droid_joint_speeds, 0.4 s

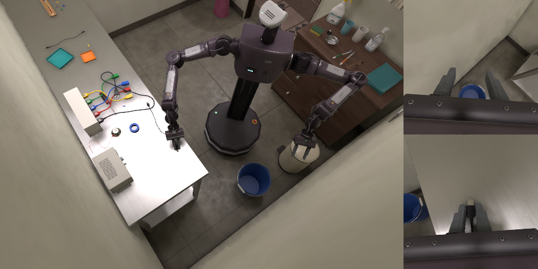R joints 32 65 -47 83 -38 -2 -118, 591 -366 869, 56 30 -77, 47 -88 0, 17. L joints 110 81 -111 121 -55 -23 -57, 537 330 1056, 65 0 -76, 0 -100 0, 52. Torso joints 775. Base. Camera 1175 -167 2400, -42 -4 -91, -23 97 6

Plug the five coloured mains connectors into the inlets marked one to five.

[0.00, 0.00, 0.00, -0.01, 0.00, 0.00, 0.00, 0.89, 0.00, 0.00, 0.00, 0.00, 0.00, 0.00, 0.00, 0.53, 0.000, 0.000, 0.000, 0.000]
